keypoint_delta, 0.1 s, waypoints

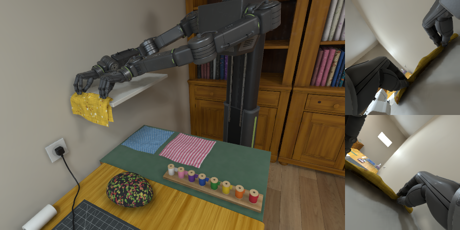R -436 251 794, -38 81 -46, -51 -59 -62, 0, tips 9 32 105, 17 41 105, 2 43 107, -10 38 103, -24 40 92. L -312 251 725, -44 81 -39, 60 59 53, 0, tips 13 -34 105, 15 -44 106, 3 -38 106, -10 -38 103, -23 -40 92. Base. Camera 673, -4 45 89, 100 9 0

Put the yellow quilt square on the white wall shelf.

R507501510496498497497497497t506522491i500489496m501491495r500500500l500500500 L506501510497497497497497497t502479491i502515494m501506497r500500500l499499499 B500500500
